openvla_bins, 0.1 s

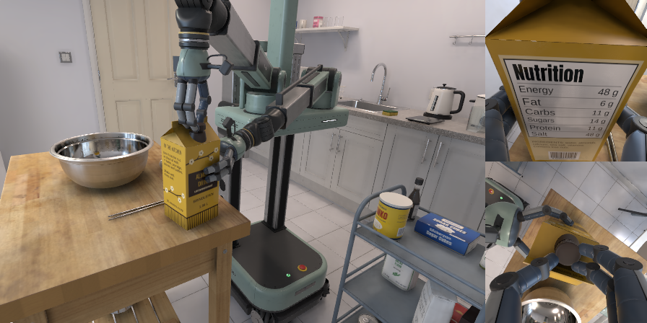R -101 -86 612, -4 93 36, -32 33 -89, 19, tips 0 -18 143, 12 23 146, -12 14 144. L -111 12 676, -69 43 -59, -72 -28 63, 88, tips 0 54 146, 12 -52 147, -12 -52 147. Camera 386, 5 -93 -36

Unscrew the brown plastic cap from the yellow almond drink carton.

129 128 128 129 118 124 9 128 128 128 128 128 128 128 128 128 128 128 128 128 128 128 148 128 128 128 128 128 128 128 128 128
